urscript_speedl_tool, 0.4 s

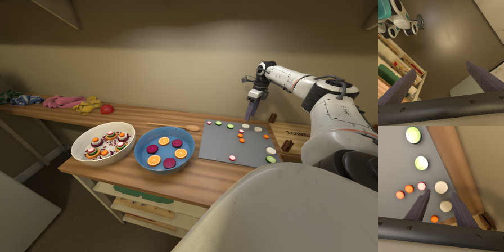R 353 405 613, 0 100 0, 73 0 69, 54. L -487 110 -221, 0 100 0, -73 0 -68, 128. Base. Head -43 38. Camera 1345, 0 61 79, 100 0 0

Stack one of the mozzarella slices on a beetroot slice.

speedl(in_tool([0.001, -0.001, 0.000, 0.00, 0.00, 0.00]), a=5) # right
rq_move(142) # right
speedl(in_tool([0.000, 0.000, 0.000, 0.00, 0.00, 0.00]), a=5) # left
rq_move(0) # left
set_base([0.000, 0.000, 0.000])
set_head([0.00, 0.00])
